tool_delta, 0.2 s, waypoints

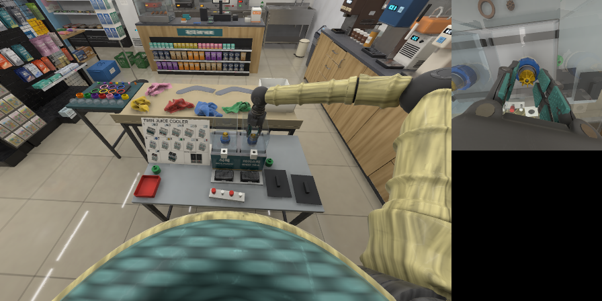R 156 596 615, 0 100 0, 90 0 -44, 38. Base. Head 1 50. Camera 844, 0 77 64, 100 0 0

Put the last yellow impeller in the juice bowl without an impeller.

R500500499500500500503 B500500500
